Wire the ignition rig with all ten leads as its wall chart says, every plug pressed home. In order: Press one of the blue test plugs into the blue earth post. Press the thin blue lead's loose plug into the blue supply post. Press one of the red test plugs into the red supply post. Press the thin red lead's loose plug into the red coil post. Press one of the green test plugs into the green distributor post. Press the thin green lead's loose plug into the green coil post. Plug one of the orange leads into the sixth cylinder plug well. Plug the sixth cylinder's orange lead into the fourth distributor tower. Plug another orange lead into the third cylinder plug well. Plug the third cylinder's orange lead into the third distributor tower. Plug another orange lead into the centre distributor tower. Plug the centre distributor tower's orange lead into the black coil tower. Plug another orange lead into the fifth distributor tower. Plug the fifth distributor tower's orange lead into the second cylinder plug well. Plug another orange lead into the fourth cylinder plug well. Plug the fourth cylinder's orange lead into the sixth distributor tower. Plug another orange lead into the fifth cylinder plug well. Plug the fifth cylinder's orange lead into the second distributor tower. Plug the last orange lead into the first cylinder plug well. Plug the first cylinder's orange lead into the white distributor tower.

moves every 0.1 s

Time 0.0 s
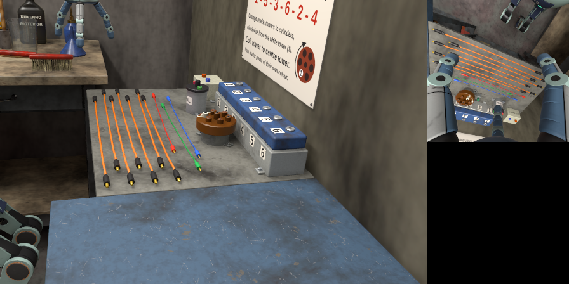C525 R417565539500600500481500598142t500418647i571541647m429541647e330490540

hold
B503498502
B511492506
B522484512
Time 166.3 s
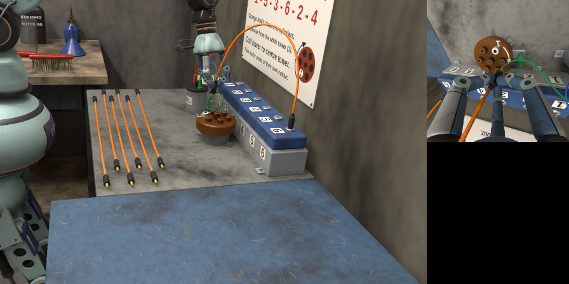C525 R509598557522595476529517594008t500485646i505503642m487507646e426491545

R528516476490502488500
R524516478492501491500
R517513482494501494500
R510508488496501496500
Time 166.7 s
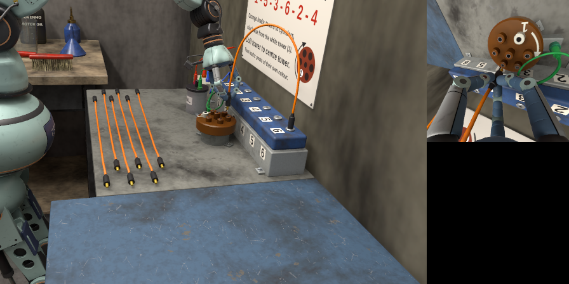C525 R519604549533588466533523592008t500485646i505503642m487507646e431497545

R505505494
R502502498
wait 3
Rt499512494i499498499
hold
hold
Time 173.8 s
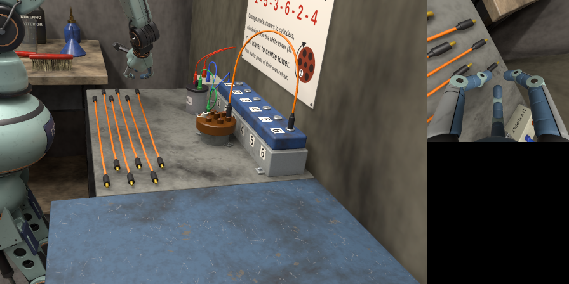C525 R437616628479573566570464562025t500480646i518510646m483510646e419493561

R498538524510503505500
R498532514507503503500
R499524507
R500515503502501500500
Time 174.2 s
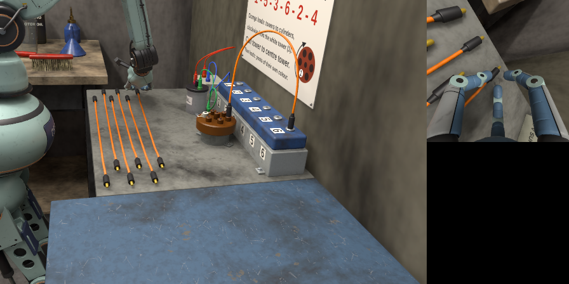C525 R436630636479564574574461555025t500480646i518510646m483510646e427507569

R500507501
hold
hold
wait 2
R499503503500500501500
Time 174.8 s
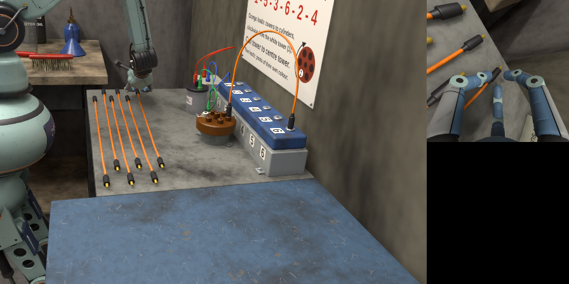C525 R436631636479563574574461555025t500480646i518510646m483510646e428508570

R498505506
R499508507
R499510506501500500500
R499511503
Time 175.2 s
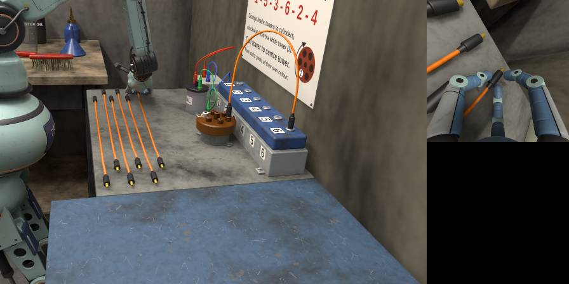C525 R436635639478563575574461554025t500480646i518510646m483510646e429512572

R500508501
R501505500
R501505501t500502501i496497500m503497500
Rt500502501
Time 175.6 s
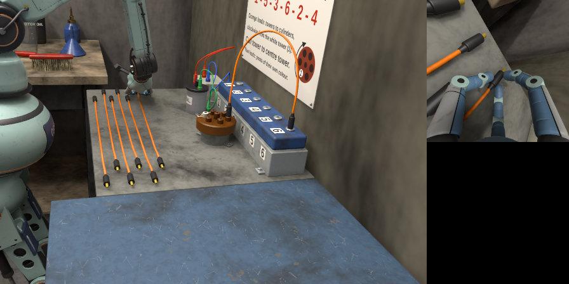C525 R435636639478563575575461554022t500483645i517510647m484511646e430513572

Rt500502501i496497500m503497500
Rt500499500i498499499m501498499
Rt500504498i493496496m507494496
Rt500508496i487493492m513491492
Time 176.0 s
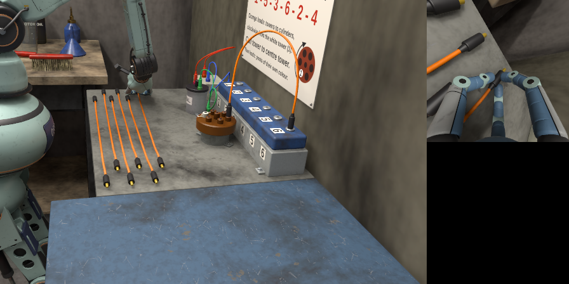C525 R436636639478563574575462555013t500485645i511506644m487509646e430513572

Rt500510495i487493492m514490491
Rt500510495m513489492
hold
Ri492496496
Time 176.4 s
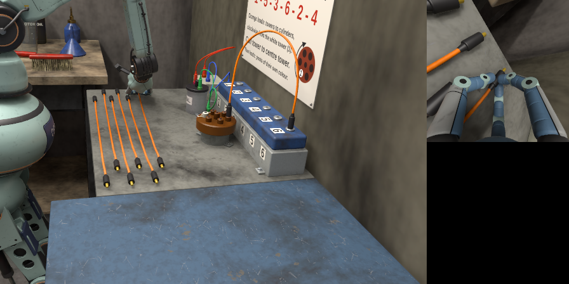C525 R436636639478563574575462555009t500486645i507504642m488509645e430513573

hold
hold
hold
hold
hold
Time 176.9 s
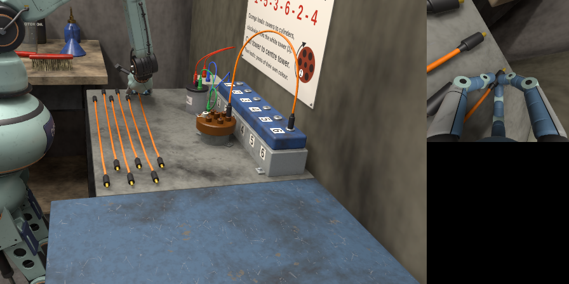C525 R436636639478563574575462555009t500486645i507504642m488509645e430513573

R499499500i493496497m512488492
R499494500
R500485501
R500480500t500507497i499500500m507490495
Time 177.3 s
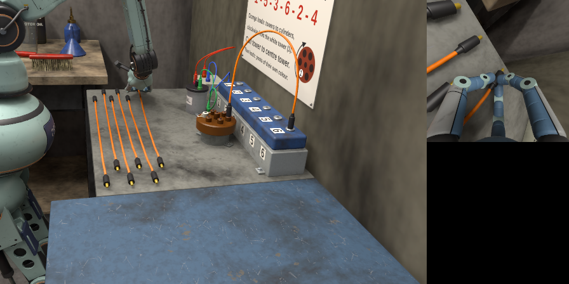C525 R436631639478563575574461554008t500486645i506503643m488509646e428511572

R500486499
R500495500
hold
hold
hold
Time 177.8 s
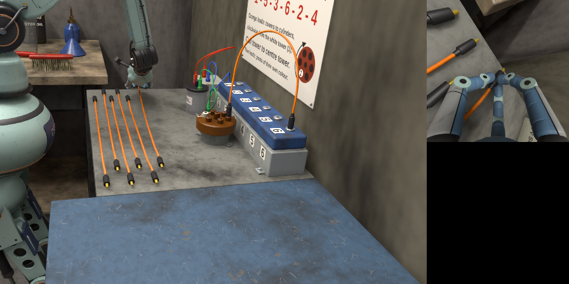C525 R436629639478563575574461554009t500485645i506503643m487509646e427508570

R500493500499500500500
R501485500498500499500
R501475499497499498500i500499499m507490494
R502466497496498497500
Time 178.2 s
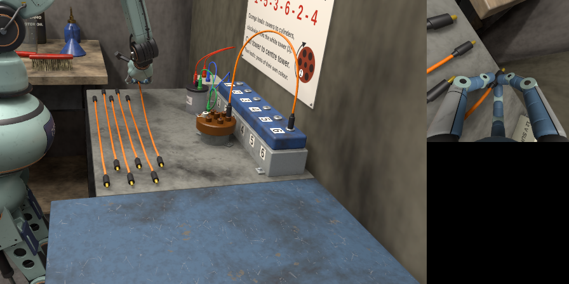C525 R436625639479564573574461555009t500485645i506503643m487509646e424502568

R507458495494497495500
R511452493492496494500
R515452491490495493500t500510495i499498500m509489494
R519455488489495493500t500511495i497497499m510488493
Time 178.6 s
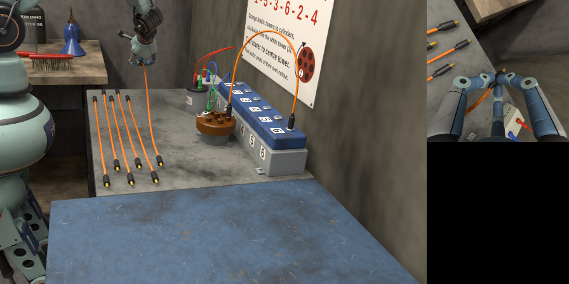C525 R441603636481574564567462564009t500485646i507503642m487508645e413487559

R524459486488495492500t500512494i496497498m512487492
R527462484488495491500
R529467482488494491500
R531471481487494491500m511487492
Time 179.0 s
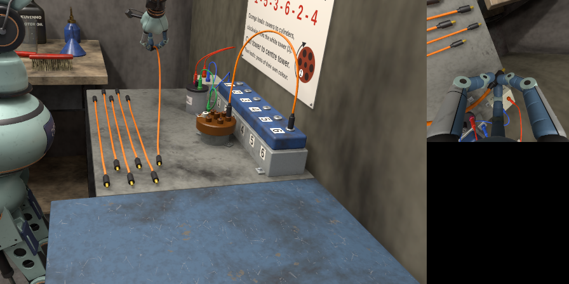C525 R451588629486585551558465574009t500485646i506503643m487508646e406480552

R534477480487495491500
R536481478487495491500
R537487477487494491500
R538490477487494491500t499513493i497497498
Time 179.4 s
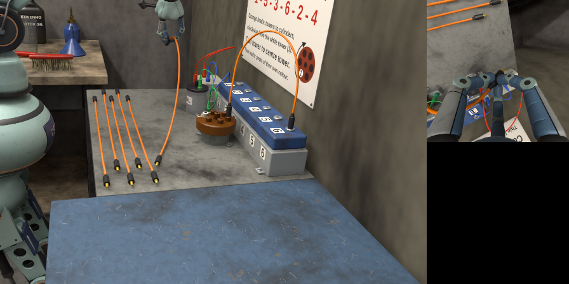C525 R468578618496595531546474585009t500485646i506503643m487508646e407480551

R540494476487494491500
R540498476487494491500
R540500476487494490500
R540502475488495490500
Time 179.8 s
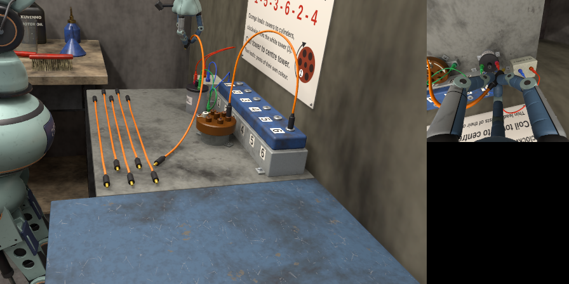C525 R486576607507599512535486593008t500486645i506503643m487508646e413484552

R540503475488495491500
R540505475487494491500t499513493i498497498m511486491
R540508476487494491500
R539510476488495491500
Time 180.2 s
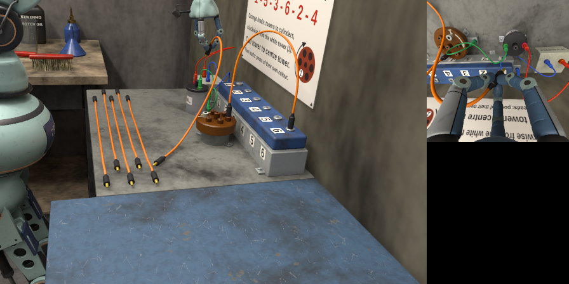C525 R503577595520598496526499596008t500486645i506503643m487508646e420490554

R539513476488495490500
R538516476487494490500t499513493i499498499
R537520477487494491500
R538523477488494491500
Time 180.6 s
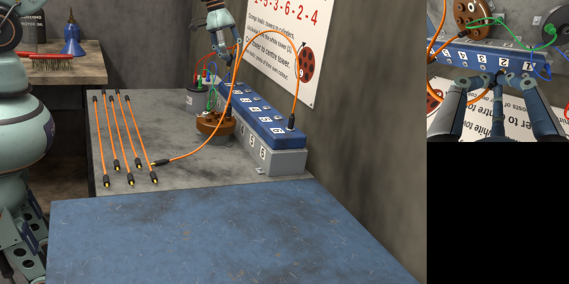C525 R521583584534592480519514597009t500486645i506503643m487508646e427497555

R538525476490495492500
R537525476491496493500
R532522479492497495500
R525518484495498496500
